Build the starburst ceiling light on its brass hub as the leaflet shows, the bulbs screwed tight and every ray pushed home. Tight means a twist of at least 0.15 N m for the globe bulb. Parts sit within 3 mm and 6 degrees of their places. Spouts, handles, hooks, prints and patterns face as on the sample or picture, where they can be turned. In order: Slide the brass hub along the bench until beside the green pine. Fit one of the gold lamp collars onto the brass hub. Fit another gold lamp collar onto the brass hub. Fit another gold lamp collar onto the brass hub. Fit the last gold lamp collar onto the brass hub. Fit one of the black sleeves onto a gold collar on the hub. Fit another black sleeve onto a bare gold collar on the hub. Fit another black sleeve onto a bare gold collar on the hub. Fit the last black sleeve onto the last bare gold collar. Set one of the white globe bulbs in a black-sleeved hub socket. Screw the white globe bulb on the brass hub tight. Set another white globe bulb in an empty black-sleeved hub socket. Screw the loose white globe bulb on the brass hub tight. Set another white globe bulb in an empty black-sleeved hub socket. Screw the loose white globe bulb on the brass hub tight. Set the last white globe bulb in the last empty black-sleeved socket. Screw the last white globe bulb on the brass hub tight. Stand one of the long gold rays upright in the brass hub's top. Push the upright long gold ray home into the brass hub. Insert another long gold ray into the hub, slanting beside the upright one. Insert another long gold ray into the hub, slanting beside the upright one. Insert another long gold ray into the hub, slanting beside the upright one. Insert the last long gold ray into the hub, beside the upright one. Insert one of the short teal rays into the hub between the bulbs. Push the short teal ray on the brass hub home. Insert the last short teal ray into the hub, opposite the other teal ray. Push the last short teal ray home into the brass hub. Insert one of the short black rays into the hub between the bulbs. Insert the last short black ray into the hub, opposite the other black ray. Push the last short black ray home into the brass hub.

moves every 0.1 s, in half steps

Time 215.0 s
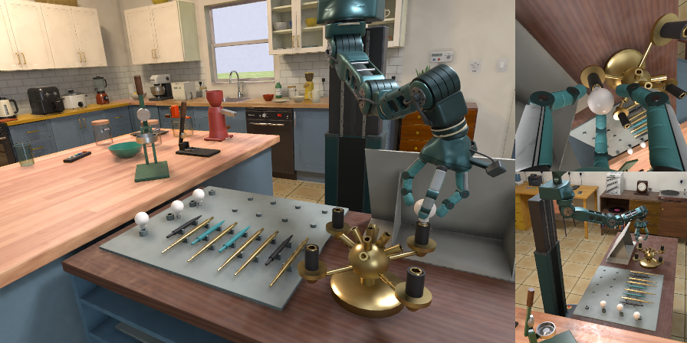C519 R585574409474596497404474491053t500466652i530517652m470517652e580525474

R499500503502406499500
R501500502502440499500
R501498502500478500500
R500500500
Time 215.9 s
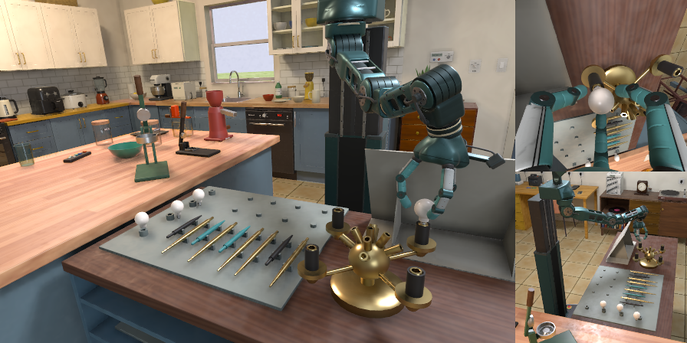C519 R585574409477597489413474457049t500468652i528516652m471516652e580523473

Rt500504500i496497500m503498500
Rt500504500i496497500m504498500
Rt500504500i496497500
Rt500504500i498499500m504498500
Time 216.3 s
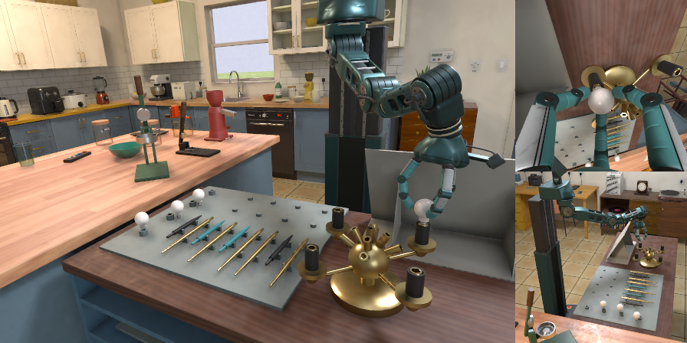C519 R585574409477597489413474458039t500472652i524514653m476514652e580523473

Rt500499500i500500499m503498500
R498500501500508500500t500501500i497499499m501500500
R497500499500540500500t500505498i492495497m505497498
R499502498500574500500t500509497i488493496m509495496
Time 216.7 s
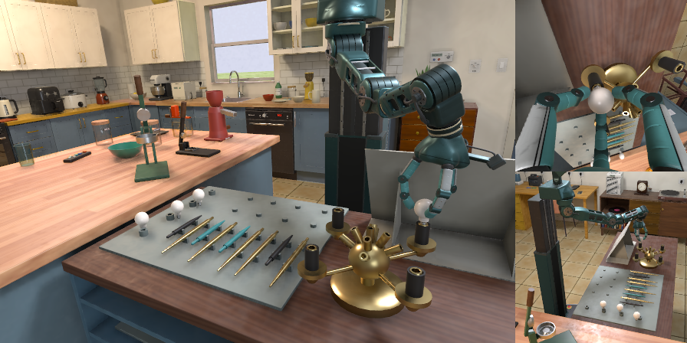C519 R585574409475597491409474468038t500472652i524514652m477513652e580523473

R499500498500594500500t500509497m509495496
R499500498500598500500t500510497i488493495m510494496
R499500498500598500500t500511496i487492494m511493495
R497500499500598500500i486492494m512493495
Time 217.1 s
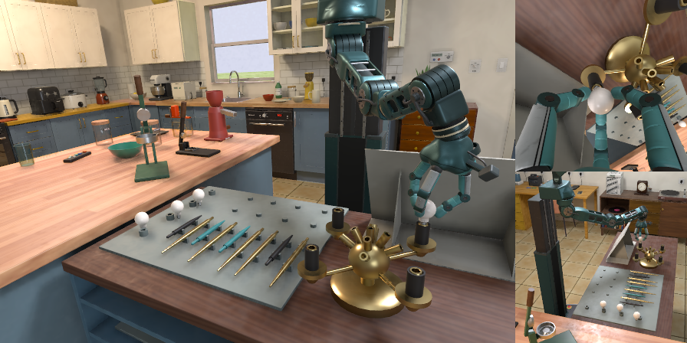C519 R585574409476596510409474533036t500473652i523513652m478513652e580525474

R497500499500598500500
R497500499498598501500t500511496
R497500499499598503500
R498500501500590500500
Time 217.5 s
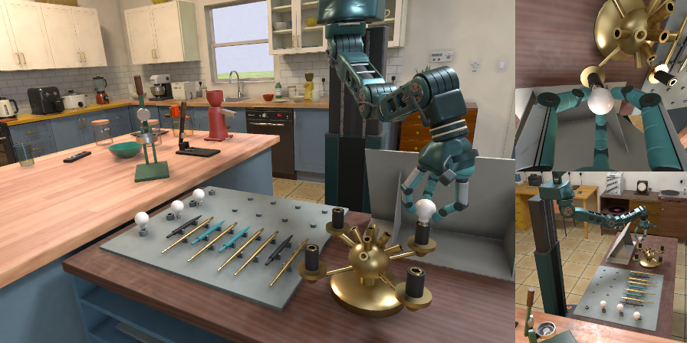C519 R585574409488597523454474585036t500473652i522513652m478513652e581527475

R498500501500558500500
hold
hold
hold
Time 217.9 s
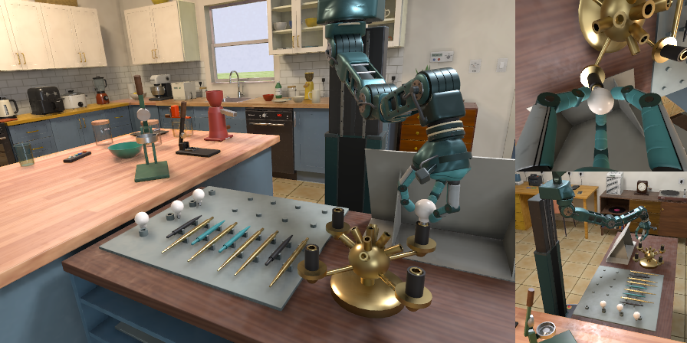C519 R585574409494597525477474594036t500473652i522513652m478513652e581528475

hold
hold
R499500504i487491494
Ri487491494m511492495
Ri487491494m511492495
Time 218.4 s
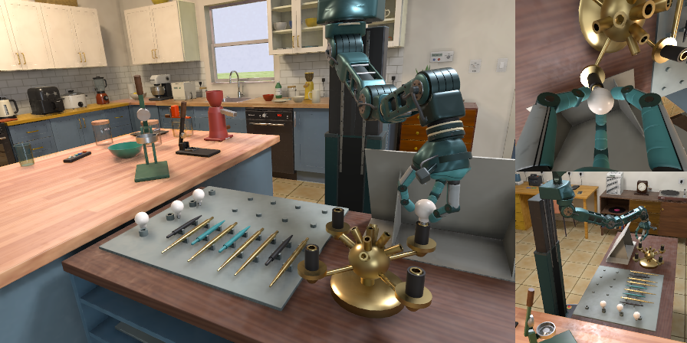C519 R585574409494597525477474594036t500473652i522513652m478513652e581528475

Ri487491494m511492495
Ri487491494m511492495
Rt500508497i490493496m508494496
Rt500503499i497498499m503498499
Rt500499500i501500500m499500500
Rt500499500i501501500m499501500
Rt500499500i501501500m498501500
Rt500498500i502501500m498501500
R501500502500494500500t500495500i505503500m495503500
R502498499500460500500t500494500i505503500m495503501
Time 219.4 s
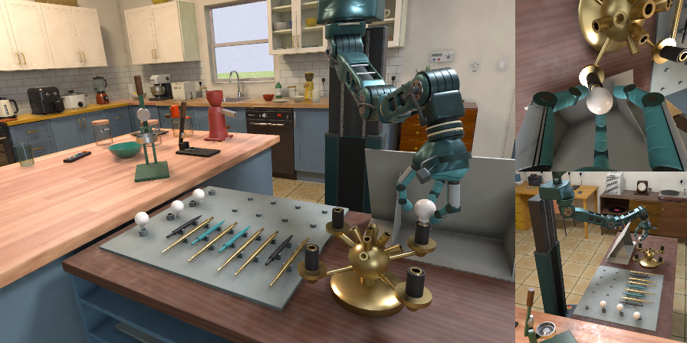C519 R585574409492597525472474592047t500467653i527516653m473515652e581528476

R504498499500424500500t500497500
R502498499500406500500i502501500
R503498501500404500500m499501500
R501498502499402498500
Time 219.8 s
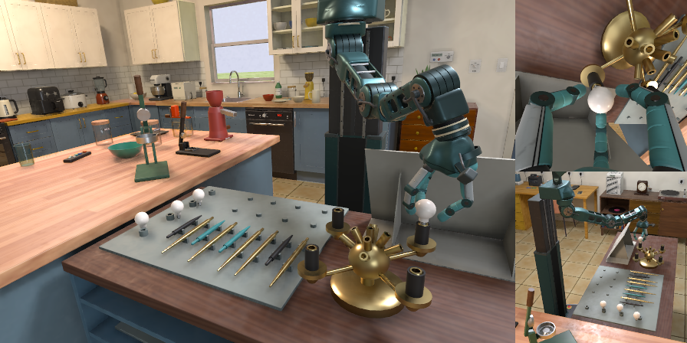C519 R585574409478596515421474555052t500465653i530517653m471517653e581527475

R501500504499402498500
R499500504500402500500
R499500503500404500500
R501500502502404499500
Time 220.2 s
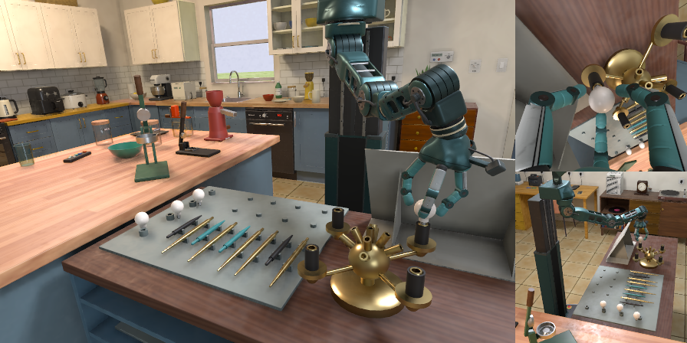C519 R585574409474597497404474490053t500465653i530517653m470517653e580526474

R499500503502410499500
R501500502500442500500
R500500500500478500500
hold
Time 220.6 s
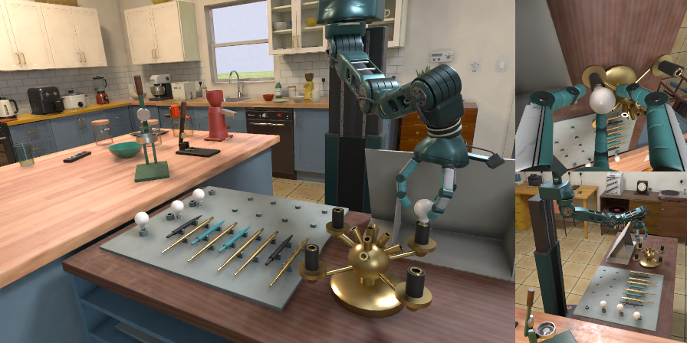C519 R585574409477597489413474457053t500465653i530517653m470517653e580524474

hold
hold
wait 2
R499500498
hold
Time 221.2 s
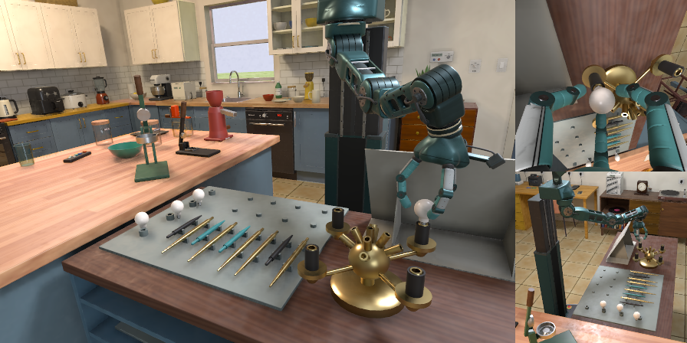C519 R585574409477597489413474458053t500465653i530517653m470517653e580523473

hold
hold
Rt500505500i495497500m505497500
hold
Rt500505500m505497500
